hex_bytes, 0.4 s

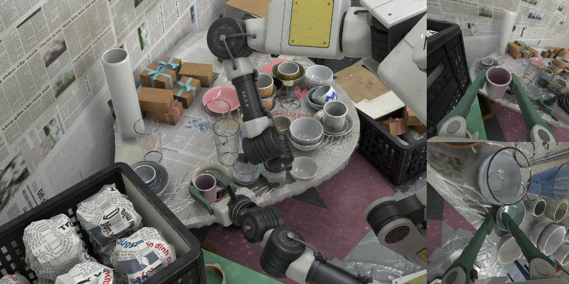R 102 1272 1112, 1 90 43, 0 -43 90, 20. L -89 1082 926, -54 34 77, 82 0 58, 53. Camera 1300, -5 71 71, 100 6 0

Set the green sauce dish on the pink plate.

8027F9805800800801FFF8018038037FF800800A74
